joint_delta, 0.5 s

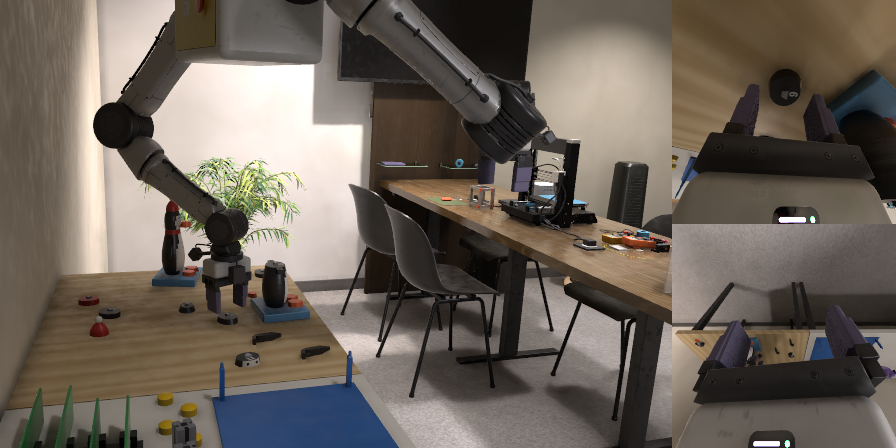R joints 46 20 -56 87 48 -100 51, 536 -103 1136, 0 0 -100, 0 -100 0, 94. L joints -37 22 -37 100 -8 -58 -27, 21 168 842, 0 0 -100, 96 29 0, 57. Torso joints 652. Base. Camera -377 -1110 1323, 45 87 -22, 89 -45 4

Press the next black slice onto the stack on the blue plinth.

L524485497435502539500460 B500500500
